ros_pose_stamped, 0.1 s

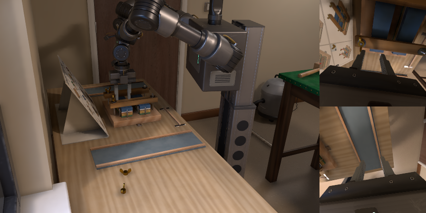R 478 -339 164, 0 1 -100, 21 -98 -1, 44. L 484 132 132, 0 -1 -100, -99 -16 0, 44. Base. Camera 495 1386 661, -13 -90 -42, -99 13 2
right_pose: {position: {x: 0.4775, y: -0.3389, z: 0.1635}, orientation: {x: -0.995, y: -0.104, z: -0.001, w: 0.003}}
right_gripper: {position: 0.0439}
left_pose: {position: {x: 0.4841, y: 0.1319, z: 0.1315}, orientation: {x: 0.762, y: -0.647, z: 0.003, w: 0.001}}
left_gripper: {position: 0.0435}
base: {forward: 0.0000, left: 0.0000, turn_left: 0.000}

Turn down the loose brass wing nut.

right_pose: {position: {x: 0.4783, y: -0.3394, z: 0.1629}, orientation: {x: -0.995, y: -0.104, z: -0.001, w: 0.003}}
left_pose: {position: {x: 0.5099, y: 0.1314, z: 0.1304}, orientation: {x: 0.773, y: -0.634, z: 0.003, w: 0.001}}
left_gripper: {position: 0.0437}
